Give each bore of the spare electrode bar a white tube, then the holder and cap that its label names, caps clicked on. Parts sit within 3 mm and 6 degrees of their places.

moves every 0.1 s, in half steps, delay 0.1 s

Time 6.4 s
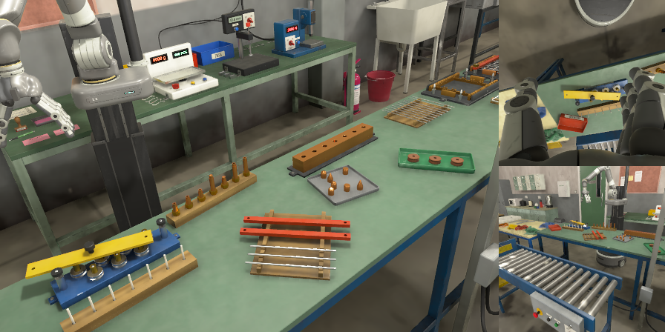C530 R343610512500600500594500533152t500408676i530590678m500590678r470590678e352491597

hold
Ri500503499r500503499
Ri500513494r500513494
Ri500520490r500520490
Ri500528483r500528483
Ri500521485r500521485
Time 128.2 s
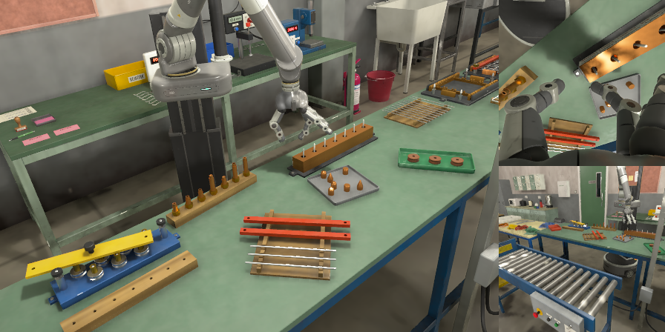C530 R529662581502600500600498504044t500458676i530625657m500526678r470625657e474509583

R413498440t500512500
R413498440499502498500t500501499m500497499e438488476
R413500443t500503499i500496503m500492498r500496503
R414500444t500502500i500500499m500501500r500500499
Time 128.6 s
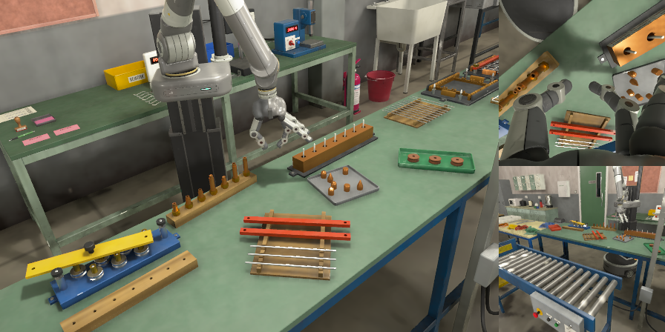C530 R509662568504600500600496503029t500470676i530625657m500523678r470625657e460506578

R413502443500502500500t500505499i500499501m500497499r500499501
R412502441t500508498i500496504m500493497r500496504
R412502441499502498500t500500501i500501499m500502501r500501499
R413502443t500501500i500500499m500499500r500501500
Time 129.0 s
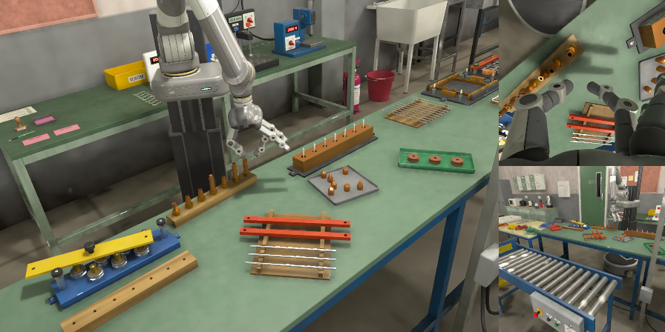C530 R492662557504600500600496502023t500472675i530623658m500519677r470623658e446505574

R414504444500502500500t500500501i500504497m500507502r500504497
R413504443502502499500
R413506443
R411506444499502498500m500502501
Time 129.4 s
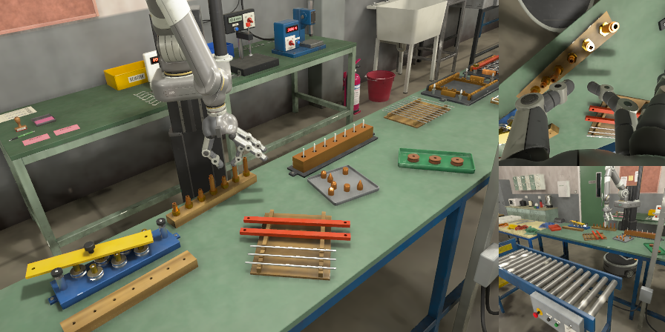C530 R470663543506600501600494501023t500474675i530625657m500521677r470625657e429506570

R414508444
R413510443
R413514443500502500500
R414518444
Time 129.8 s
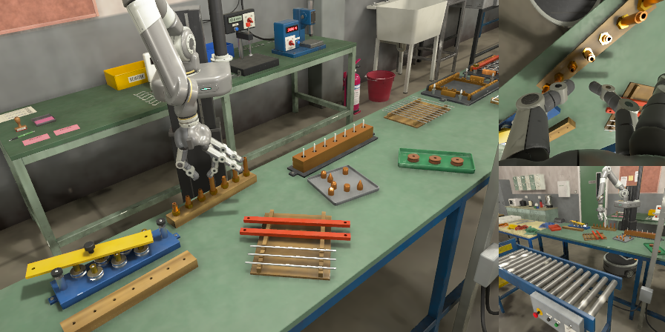C530 R450664530507600500600493500025t500475675i530625657m500523678r470625657e413510567

R422524448
R431528454
R453530467
R475528483
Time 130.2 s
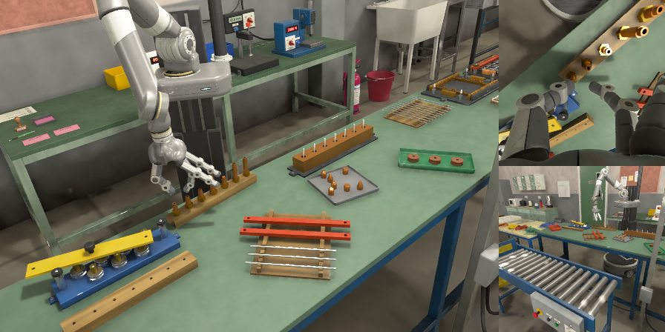C530 R432670518508600501600492500025t500475675i530625657m500523678r470625657e401517564

R491516494
hold
hold
hold
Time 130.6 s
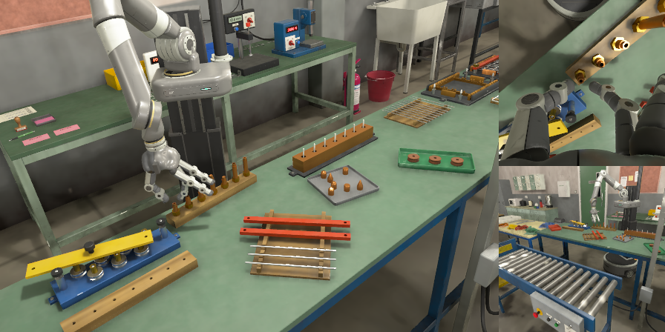C530 R429674516508600500600492500025t500475675i530625657m500523678r470625657e399520561

hold
R500510500
R500522500
R500534500
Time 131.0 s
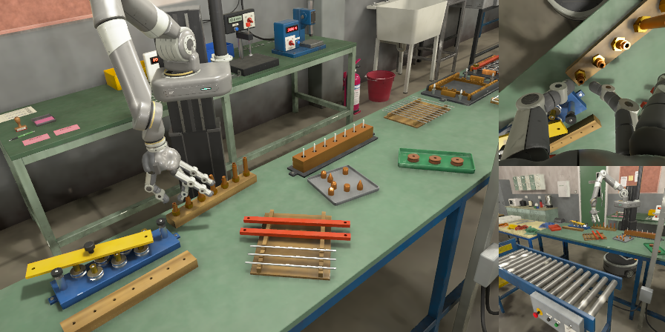C530 R429675516507600500600493500025t500475675i530625657m500523678r470625657e399521561

R500540500t500503501m500496500
R500534500t500504500m500495500
R500522500t500505500m500495500
R500510500t500505500m500495500
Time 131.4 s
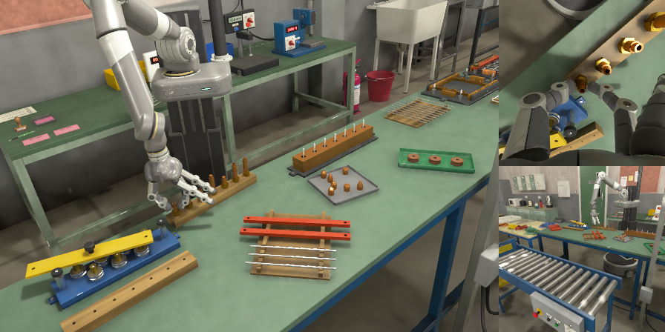C530 R429683516507600500600493500019t500477676i530625657m500520678r470625657e400526556

Rt500505500m500495500
Rt500505500m500494500
R500500500t500504498i500499501m500491496r500499501
Rt500514494i500495504m500477489r500496504
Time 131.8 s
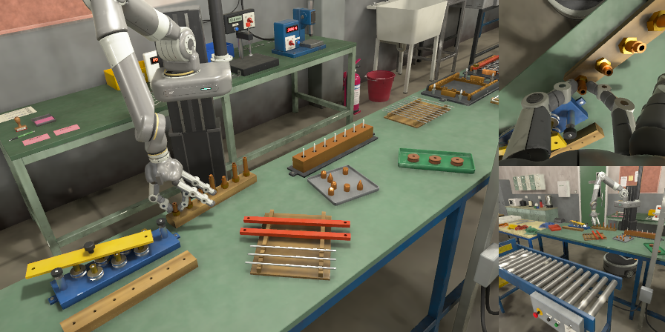C530 R429683516507600500600493500012t500481676i530625657m500517679r470625657e401527555

Rt500522489i500493506m500465480r500492506
R500498500t500525488i500493506m500464479r500492507
R500482500t500525488i500492506m500463479r500492506
R500460500i500492506r500492506
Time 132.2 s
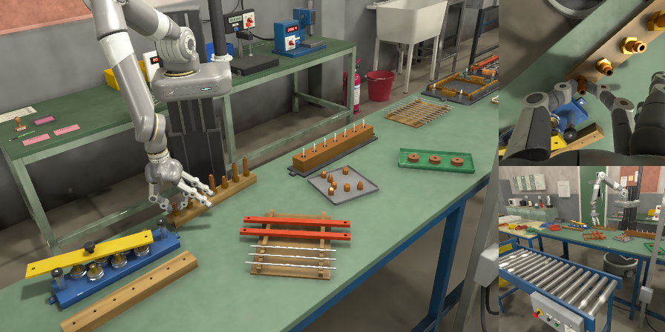C530 R429683516507600500600493500009t500483675i530618663m500514677r470618663e401527555

R498440501i500492506r500492506
R504430505i500492505r500497502
R525436517i500492505
R547446527
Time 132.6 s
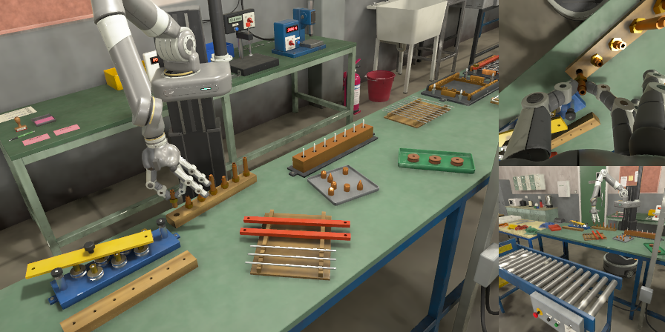C530 R429671516507600500600493500008t500483675i530609669m500514677r470608670e400519563

R571458542500502500500i500494503r500499501
R584468553
R589476556502502499500i500496502r500498501
R590482555502502499500i500495502r500500499e550478513
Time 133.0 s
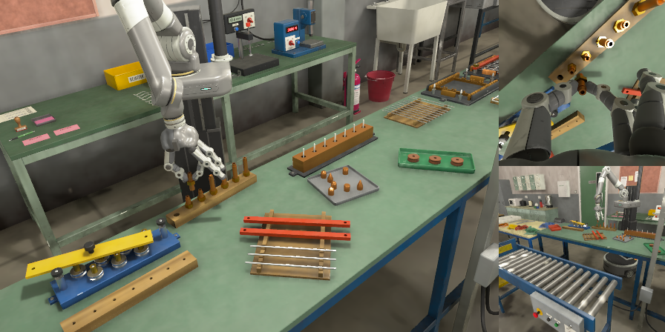C530 R446661527507600499600493499008t500483675i530601674m500514677r470607671e409509569

R589486556r500500499
R590488558500502500500i500496502r500497502
R592490557i500497501r500492504
R592492557502502499500
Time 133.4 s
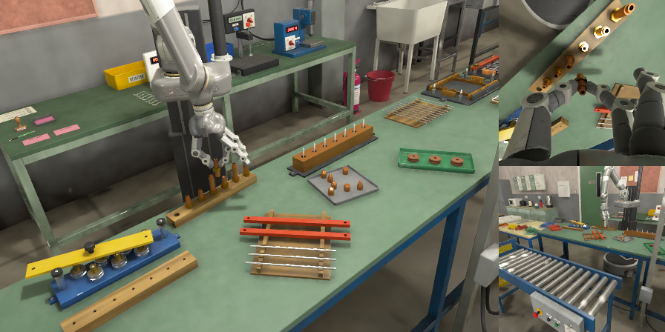C530 R466658539507600499600493497008t500483675i530596676m500514677r470605672e423504573

R592492557502502499500r500497502
R589494556502502499500r500496501
R590494558502502499500
R592496557500502500500r500498500
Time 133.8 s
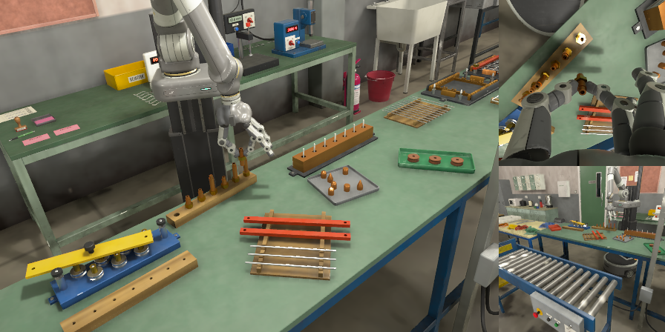C530 R484657550507600500600493495008t500483675i530594676m500514677r470599675e437502576

R592496557500502500500r500499501
R592498557500502497500
R590500558500502497500
R590500558502502499500
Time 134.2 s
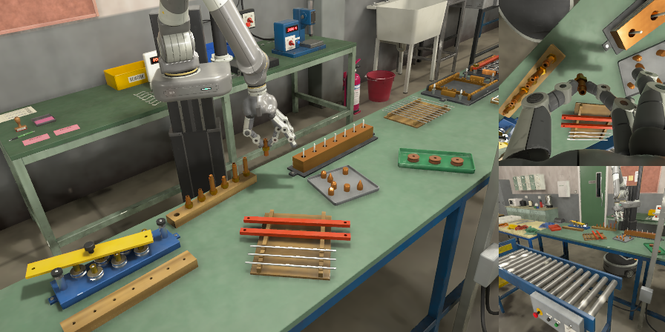C530 R508656564507600499599493493008t500483675i530594676m500514677r470595676e452502579

R592500557500502500500
R590502555500502500500
R586504553
R577506550500502497500
